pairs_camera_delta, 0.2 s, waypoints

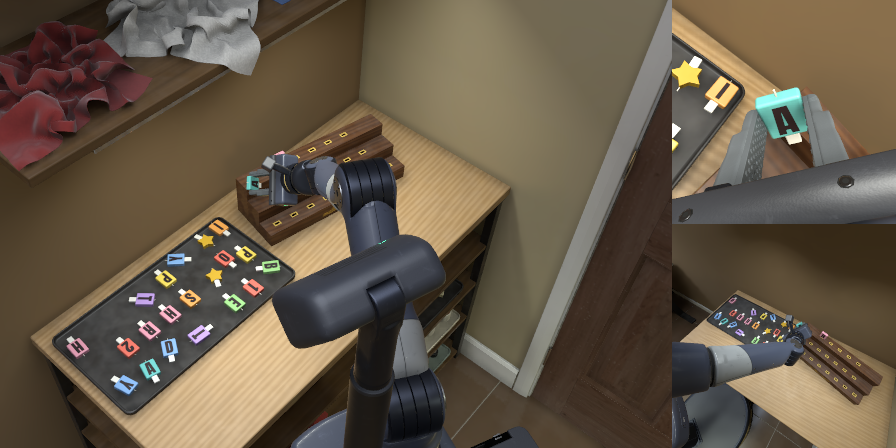R -186 -94 1817, -72 4 69, 1 -100 6, 31. Base. Camera 1461, 4 -67 -74

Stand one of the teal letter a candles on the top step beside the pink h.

position x=+40 y=-36 z=+26 rotation rx=-7.8 ry=+1.8 rz=+18.8 grip=-4 | base forward=+0 left=+0 turn_left=+0.0
